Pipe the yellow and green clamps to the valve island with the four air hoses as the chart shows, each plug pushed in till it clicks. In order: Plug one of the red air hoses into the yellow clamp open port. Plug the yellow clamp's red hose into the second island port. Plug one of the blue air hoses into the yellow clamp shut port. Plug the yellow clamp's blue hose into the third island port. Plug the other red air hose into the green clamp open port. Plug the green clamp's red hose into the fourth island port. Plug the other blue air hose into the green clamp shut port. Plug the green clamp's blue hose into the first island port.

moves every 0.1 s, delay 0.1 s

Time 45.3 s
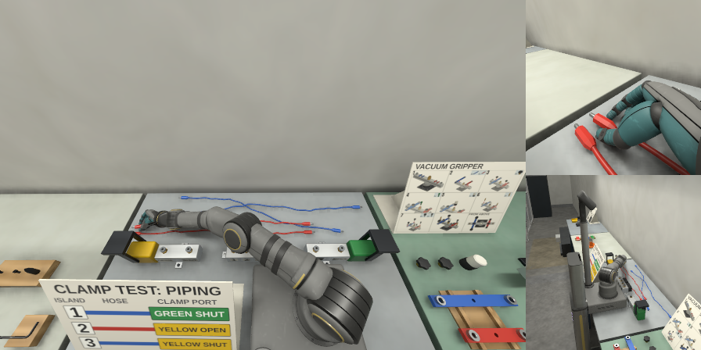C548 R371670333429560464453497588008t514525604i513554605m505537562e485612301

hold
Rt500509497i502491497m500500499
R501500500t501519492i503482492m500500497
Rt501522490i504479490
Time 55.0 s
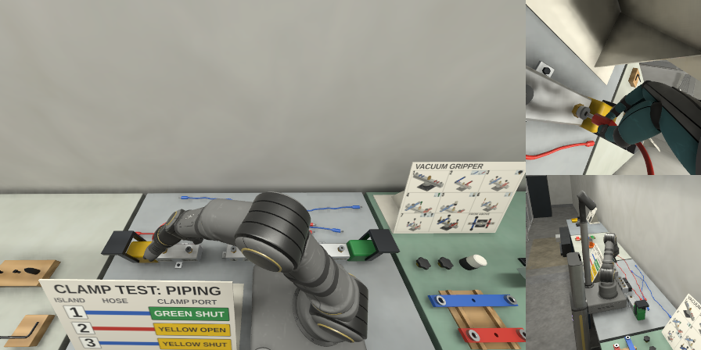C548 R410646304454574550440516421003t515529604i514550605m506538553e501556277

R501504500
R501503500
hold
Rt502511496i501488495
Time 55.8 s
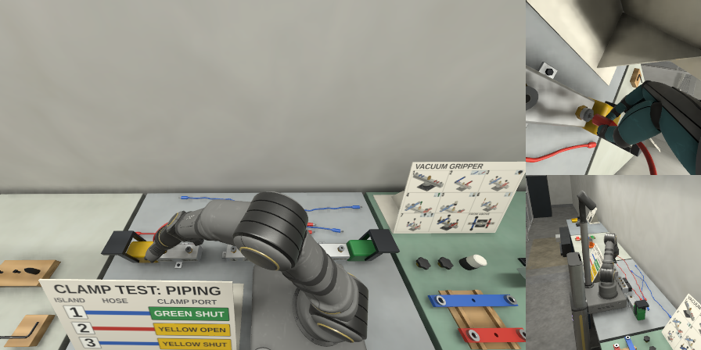C548 R410647304454573550440516421003t515528604i513549604m506538553e501557278

Rt502524490i502477489
Ri501477488
Rt503524489i504478489
hold
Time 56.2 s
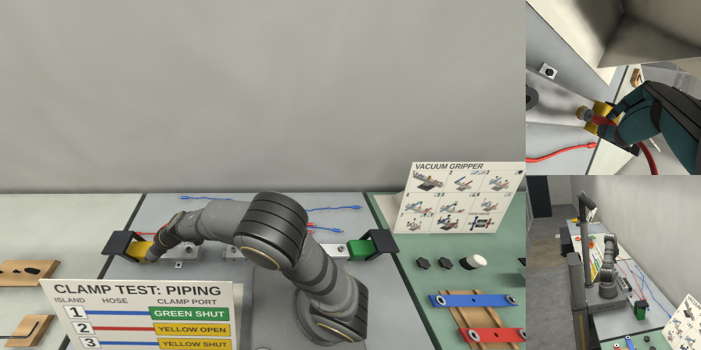C548 R410647304454573550440516421002t515529604i513549604m506538553e501557278

hold
hold
hold
R501501500t503528487i505475487
R501502500499500499500t503530484i506472484
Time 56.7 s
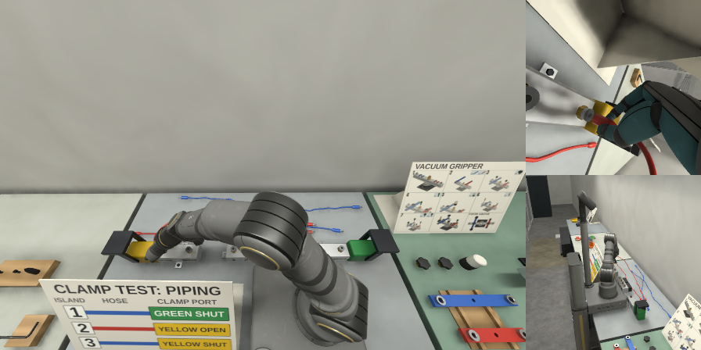C548 R410647304454573550440516421002t515529604i513549604m506538553e501557278

R500502500496500495500t503531483
R499502501492501490500
R498502502489503485500
R498502502487504482500
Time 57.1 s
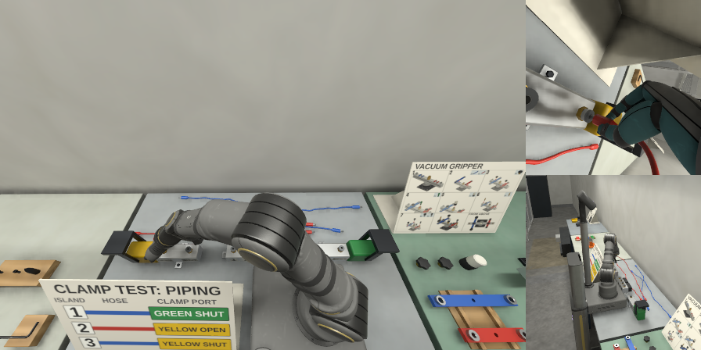C548 R410648304457577547441515421001t515529604i513549604m506538553e500558277

R499502502487504482500i506471483
R500502502488503483500
R501502502492502488500
Rt504532483i507469482
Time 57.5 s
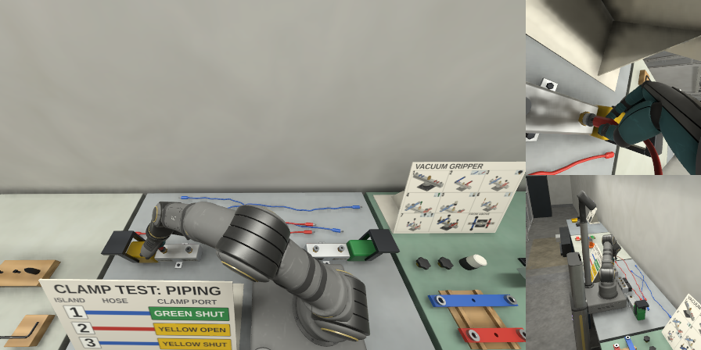C548 R410648304474589537441515421001t514530604i513549604m506538553e494562275

hold
hold
hold
hold
hold
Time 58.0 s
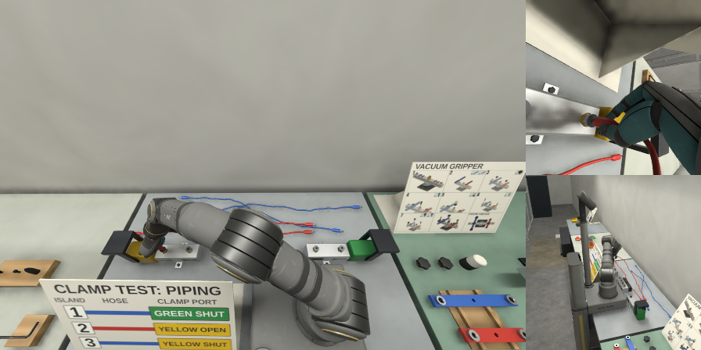C548 R410648304480592534441516421001t514530604i513550605m506538552e492563275

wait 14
R503502500
R504502499
R504504499
R504505500
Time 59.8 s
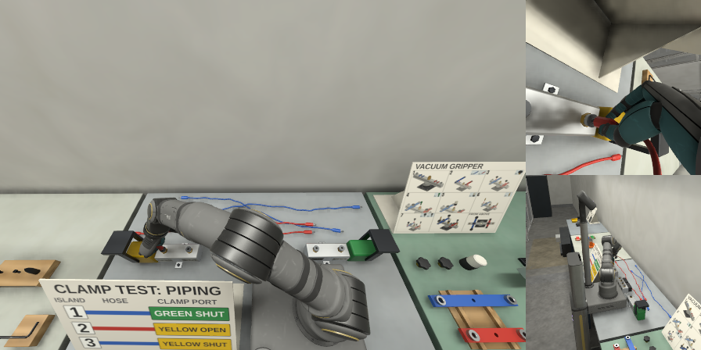C548 R410648304479592534441516421001t513530604i513550605m506538552e492563275

R503507500
R503508501
R503510501
R503511501
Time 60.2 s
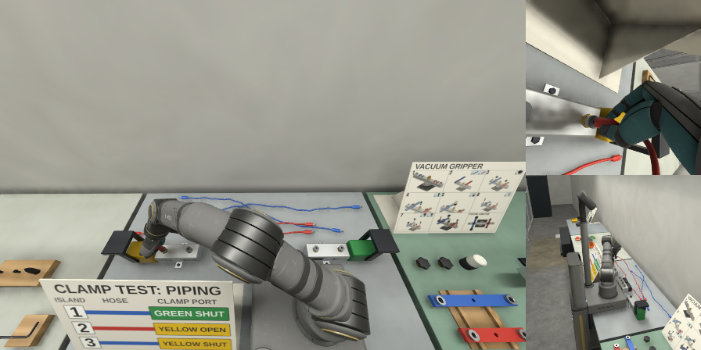C548 R410649304479592534441516421001t512530603i513550605m506538552e492563275

R503513501
R503514501
hold
R502512502
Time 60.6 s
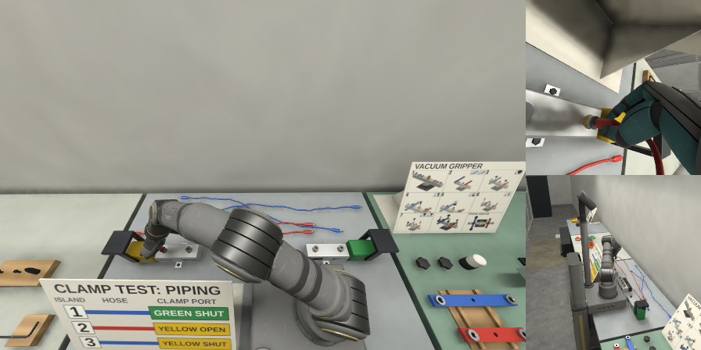C548 R410649304479592534440515421001t510530603i513550605m506538552e492563276

hold
hold
hold
hold
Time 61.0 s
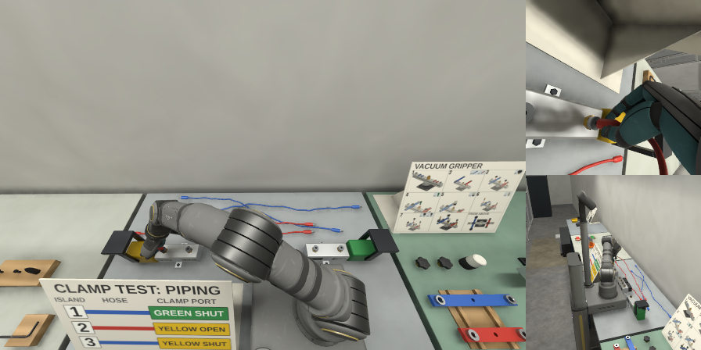C548 R410650304479592534440515421001t509530603i513550605m506538552e491564276

hold
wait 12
R502509503t509535480i508465478
R503508503t509537478i508464476
Rt509537477i508463475
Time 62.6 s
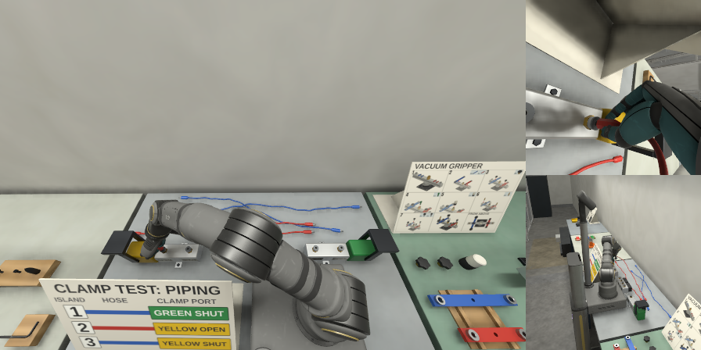C548 R410650304479592534440515421001t509530603i513550605m506538552e491564276

R504508504i509463475
R503510504
R503511504
R503512504
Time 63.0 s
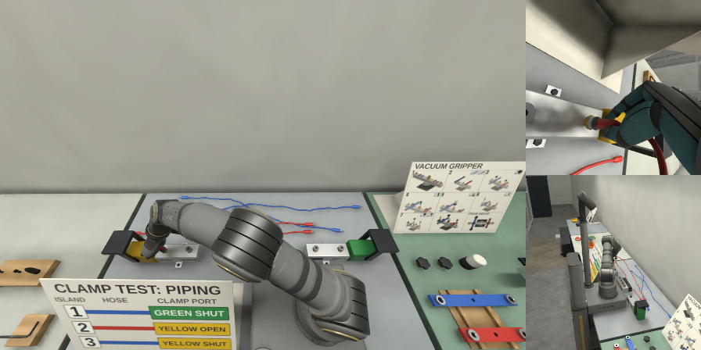C549 R413653302479592533441515421001t508531603i513550605m506538552e495567274

hold
hold
hold
R503509504
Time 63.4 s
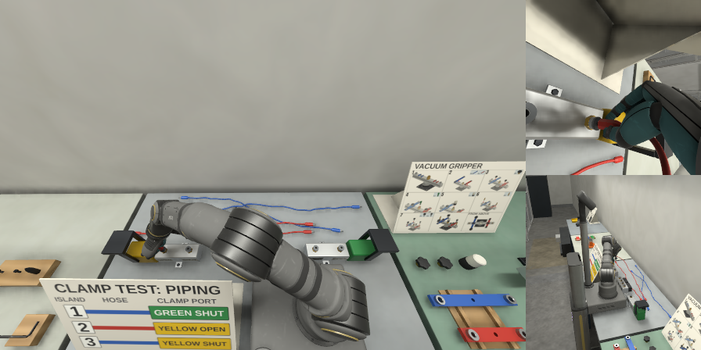C549 R413654302478592533441515421000t507531603i513550605m506538552e495567275

R503508504
R503507505
R504508505
R504510505
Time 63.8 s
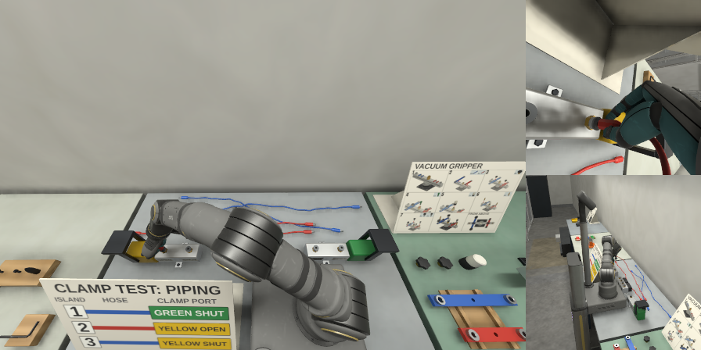C549 R413654302479592533441515421000t506531603i513550605m506538552e495567275

R504511505
R503512505
hold
hold
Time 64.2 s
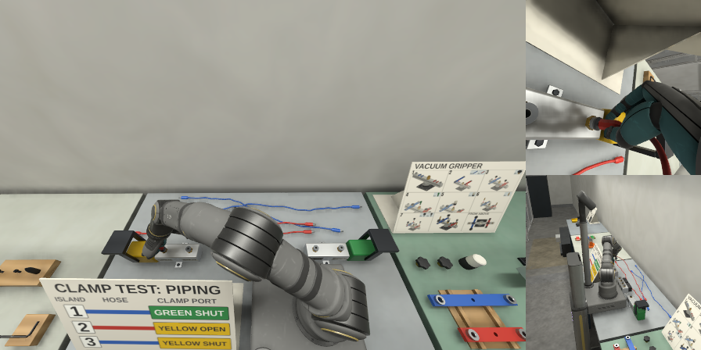C549 R413654302478592533441515420000t505531603i513550605m506538552e495567275

R503511505
hold
hold
R502504504t513535480i508464477
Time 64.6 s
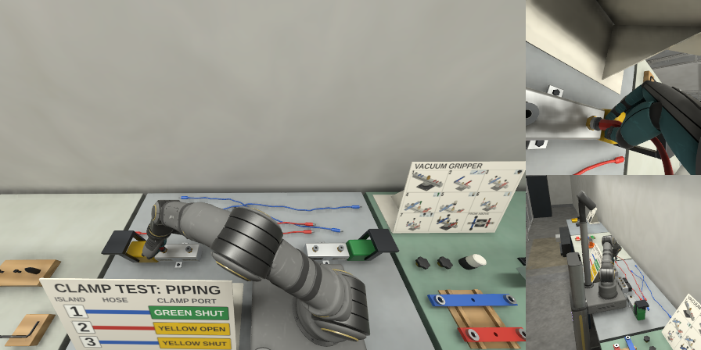C549 R413654302478592533441515420000t504531602i513549605m506538552e495567275

R502498504t513534481i508465478
R501497504t511525488i505473486m500500502
Rt508506499i501492497m500499506
R502499503t507492501i499507500
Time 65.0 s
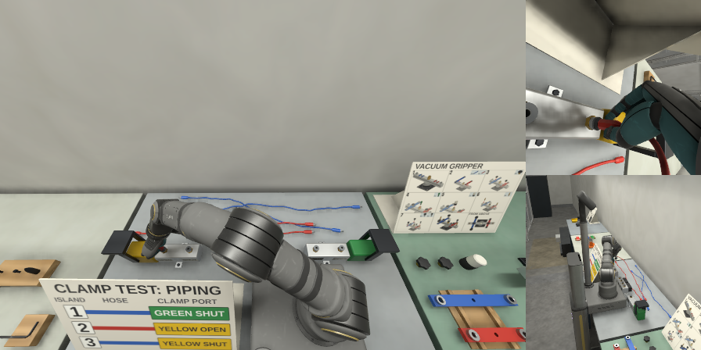C548 R411650304480592533441515421001t506530603i514550605m506538553e492563276

Rt507490501i499509500
Rt506490501i499508500m499500503
Rt502494501m499500504
Rt500498500i500501500m499500505
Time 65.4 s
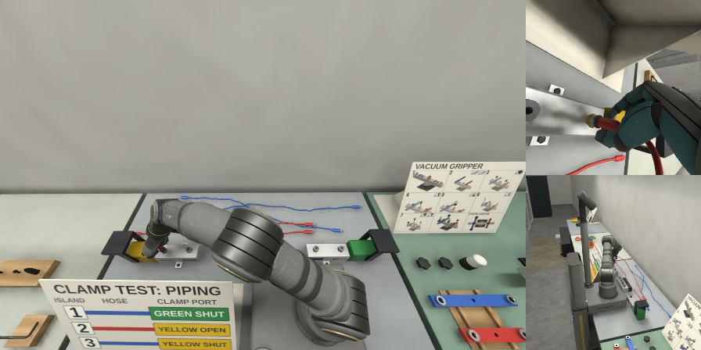C548 R411650304480592534441516421014t514521604i513559605m505537558e492563275

R501499501500501500500i500499500m500500505
R500497501498505501500t499501500m500501506
R500494501497510503500m500501505
R499491501495515504500
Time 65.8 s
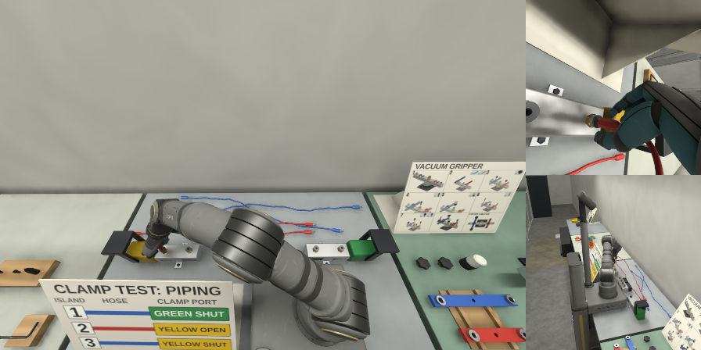C548 R411649304481592533439515423015t513520604i513559605m505536564e493563275

R499488501494518505500
R499487501493520505500m500500502
R500487502494520506500m500500501
R500489501495518505500
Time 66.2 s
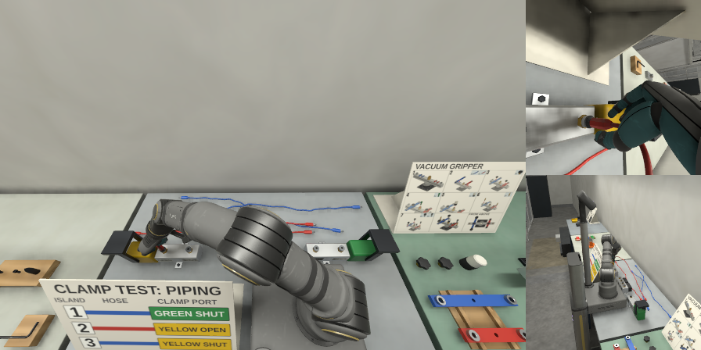C548 R411646304482593531423507436015t513520604i513559605m505537567e495560274

R501491501496515504500
R501494501497509503500m500500498
hold
hold
